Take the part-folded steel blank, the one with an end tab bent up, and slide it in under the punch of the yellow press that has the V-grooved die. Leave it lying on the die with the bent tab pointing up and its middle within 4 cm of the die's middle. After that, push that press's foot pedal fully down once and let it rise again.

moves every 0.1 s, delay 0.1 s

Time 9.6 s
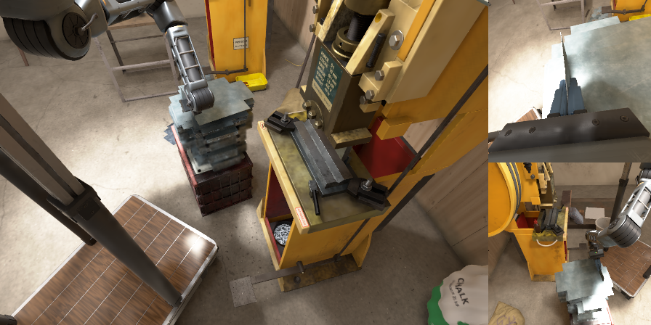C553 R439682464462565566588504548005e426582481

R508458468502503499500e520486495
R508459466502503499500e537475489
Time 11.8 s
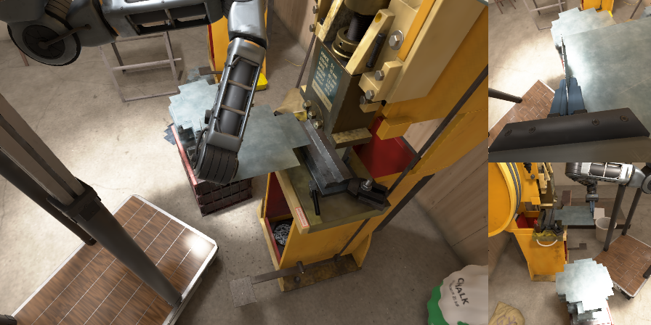C553 R474640366478564573596501528005e498555398

R518501482e500493474
R510499491
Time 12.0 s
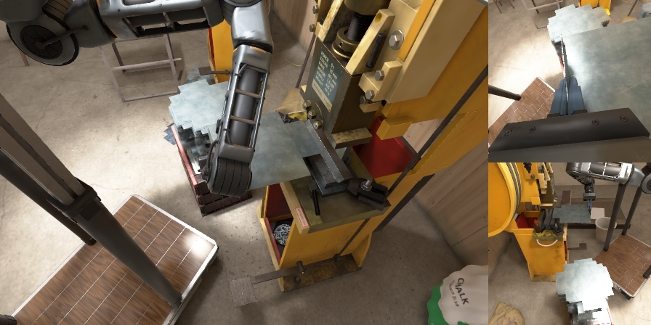C553 R479641360478564573596501528005e498553391

R503499497501501498500
hold
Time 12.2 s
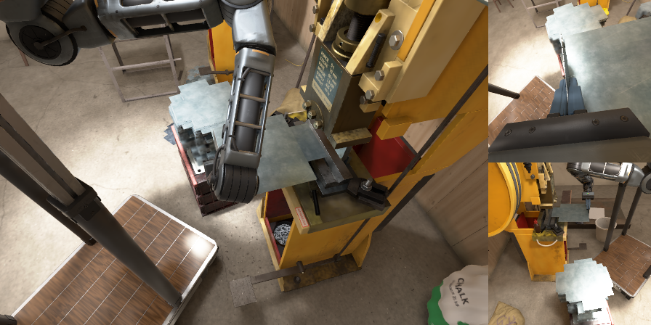C553 R482642358478564573596501528005e498553389

R499498500501500498500
hold
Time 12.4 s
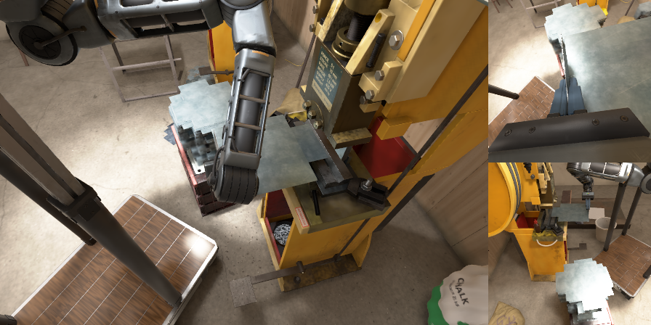C553 R482642357479564574596501527005e498553388

R501497500501500498500
R511499502
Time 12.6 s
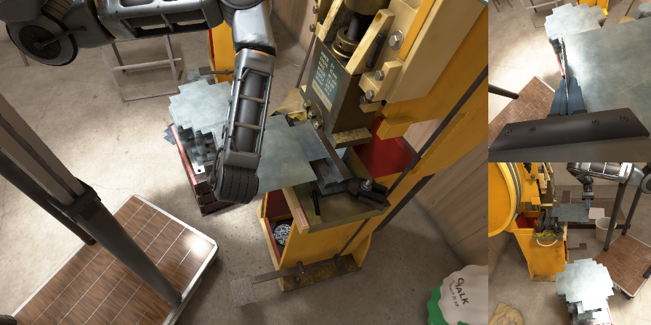C553 R482642358479564574596500527005e498553388

R523500505502500497500
R534502508
